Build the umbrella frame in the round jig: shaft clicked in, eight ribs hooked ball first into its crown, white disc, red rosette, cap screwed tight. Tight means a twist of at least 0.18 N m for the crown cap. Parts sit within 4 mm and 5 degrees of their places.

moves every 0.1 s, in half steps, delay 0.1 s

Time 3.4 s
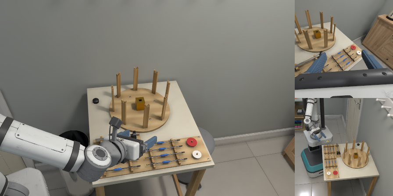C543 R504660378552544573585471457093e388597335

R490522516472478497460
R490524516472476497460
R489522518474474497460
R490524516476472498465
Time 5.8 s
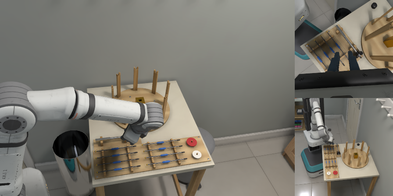C543 R488687399462586534534478592022e430601347

R488516515505466512500
R486516515507466512500
R488516515507466514500
R488516515509468515500
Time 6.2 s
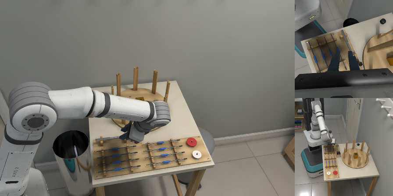C543 R486691402446580526511477597022e439606352

R488518515511468515500
R487520517511468515500
R489526520510470517500
R488538524511474515500
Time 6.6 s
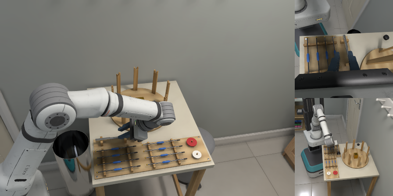C543 R483695406433572516490470595022e447611359

R490546524511480513500
R491542520506488508500
R497532514
R499516506
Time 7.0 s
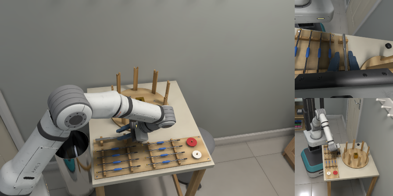C543 R481704411425566511481463591022e455618366

hold
hold
hold
R497508505502500500500
R492520508
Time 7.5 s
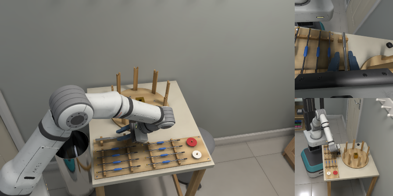C543 R481705411425566511481463591022e456619366

R491530512
R490532514
R493528513
R496520507
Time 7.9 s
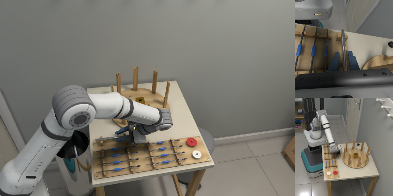C543 R479711414425565512481462591022e457621369

R499510504
hold
hold
R500500500500500500478
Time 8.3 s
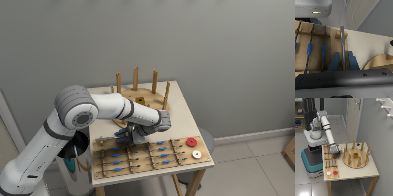C543 R479714415425565512481462591022e458622370

hold
hold
hold
hold
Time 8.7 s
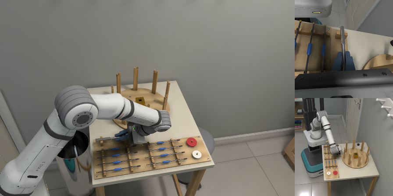C543 R479714415425565512481462591009e458622370

hold
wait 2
R500482500
R500460500500500498500
R500432500501500494500
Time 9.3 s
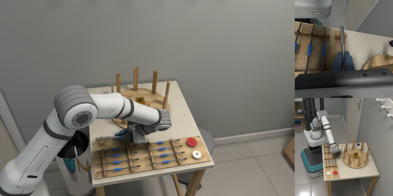C543 R479711415425565512481462591007e457622370

R502412500502500490500
R505398505503500486500
R505392512505502481500
R510394519506502475500
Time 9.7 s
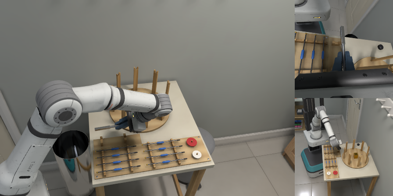C543 R480692416431572513478462590007e449614365

R514400526508500469500
R518414534509500465500
R519426540511500464500
R520442542511500464500
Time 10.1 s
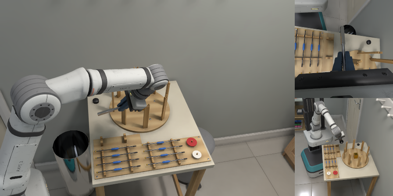C543 R483671422451585518470463588007e437607360

R522454545509502463500
R524464545507502463500
R523472547509500463500
R525478548509500463500
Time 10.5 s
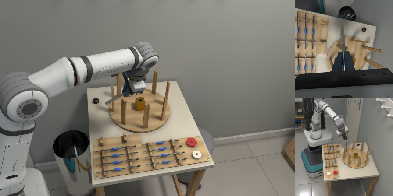C543 R488662432476594525460467586007e430604359

R525482550510500461500
R523484549508500461500
R523484549508500461500
R525486550507500463500
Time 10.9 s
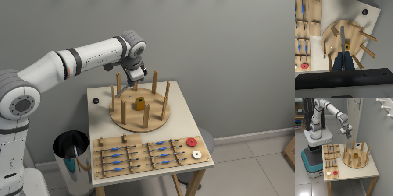C543 R492659441499595530453473584007e426603360

R523484549507502463500
R523484549508502461500
R523484547508500461500
R523488547507500463500
